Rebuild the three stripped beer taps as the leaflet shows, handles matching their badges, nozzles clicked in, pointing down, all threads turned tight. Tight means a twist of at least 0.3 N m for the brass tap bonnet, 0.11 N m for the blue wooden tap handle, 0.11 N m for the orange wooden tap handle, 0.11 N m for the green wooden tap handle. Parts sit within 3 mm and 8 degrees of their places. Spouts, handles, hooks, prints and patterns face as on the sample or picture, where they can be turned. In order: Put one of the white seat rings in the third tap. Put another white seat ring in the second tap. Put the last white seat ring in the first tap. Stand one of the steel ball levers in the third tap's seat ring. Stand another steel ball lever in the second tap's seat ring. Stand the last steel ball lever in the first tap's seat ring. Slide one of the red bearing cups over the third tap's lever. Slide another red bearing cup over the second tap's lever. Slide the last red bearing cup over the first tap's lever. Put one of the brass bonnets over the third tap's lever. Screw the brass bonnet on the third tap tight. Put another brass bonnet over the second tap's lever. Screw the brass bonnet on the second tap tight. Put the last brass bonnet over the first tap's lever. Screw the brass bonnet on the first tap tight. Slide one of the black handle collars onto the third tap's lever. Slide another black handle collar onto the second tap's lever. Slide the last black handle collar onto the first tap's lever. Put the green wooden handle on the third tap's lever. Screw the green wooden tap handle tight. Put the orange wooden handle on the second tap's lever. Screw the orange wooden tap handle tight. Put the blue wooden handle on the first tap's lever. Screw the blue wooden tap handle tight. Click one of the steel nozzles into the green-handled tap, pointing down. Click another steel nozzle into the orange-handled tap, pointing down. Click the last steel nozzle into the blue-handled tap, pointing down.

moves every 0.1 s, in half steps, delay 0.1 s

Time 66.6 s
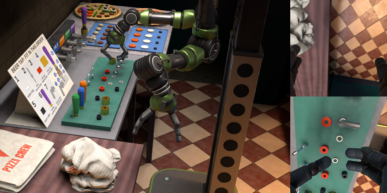C530 R474722726497600500599503512022t500480630i512519630m488519630e579656723 L521703544488598485599510487126t500575645i512426647m488426647e564655622

hold
R503504501 L502504499
R503516501e500516500 L502516499e500516500
R503534501e500534500 L503534501e500534500
R502550499e500550500 L503550501e500550500
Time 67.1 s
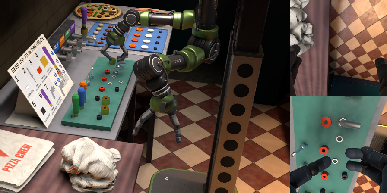C530 R474724727497600500599503512022t500480630i512519630m488519630e579658723 L521706544488598485599510487126t500575645i512426647m488426647e564657622

R502562499e498554501 L503562501e501554502
R502560499e500554500 L502560499e500554500
R503556501e500554500 L502556499e500552500
R501548502e500552500 L502550499e500552500
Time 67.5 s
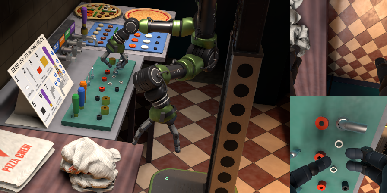C530 R474735726497600499599503512022t500480630i512519630m488519630e579667723 L521716544488598485599510487126t500575645i512426647m488426647e564667623

R503540501e502552499 L503540501e500552500
R502524499e502538499 L503524501e500538500
hold
hold
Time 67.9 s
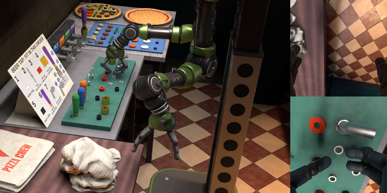C530 R474740726497600499599503512022t500480630i512519630m488519630e579674723 L521721544488598485599510487126t500575645i512426647m488426647e564674622

hold
R499512504500502500500
R498522507
R498534507
R499536503
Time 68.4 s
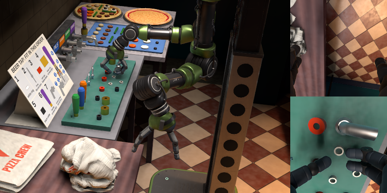C530 R474742727497600500599503512022t500480630i512519630m488519630e578674723 L521721544488598485599510487126t500575645i512426647m488426647e564674622

R501530502
R502520499
hold
hold
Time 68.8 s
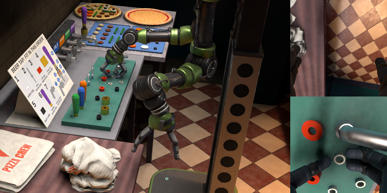C530 R473747727497600500599503511021t500480629i512519630m488519630e577674723 L521721544488598485599510487126t500575645i512426647m488426647e564674622

hold
Rt500504500i500495500m500495500
hold
hold
